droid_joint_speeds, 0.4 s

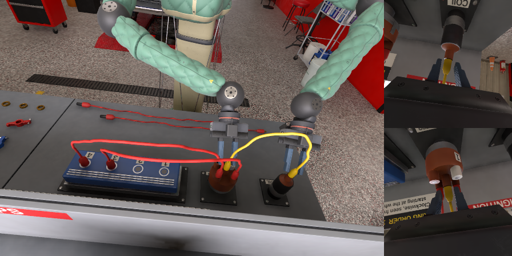R joints 66 -7 -94 68 20 -62 77, 858 380 158, 71 22 -67, -29 96 0, 29. L joints 67 74 -97 99 24 -31 74, 811 589 154, 74 6 -67, -9 100 -1, 31. Torso joints 885. Base. Camera 1222 322 642, -68 -13 -72, -28 96 10

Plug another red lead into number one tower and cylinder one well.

[0.11, 0.22, -0.02, 0.50, 0.16, -0.27, -0.07, 0.73, 0.09, 0.21, -0.02, 0.32, 0.18, -0.16, -0.25, 0.71, -0.001, 0.000, 0.000, 0.000]
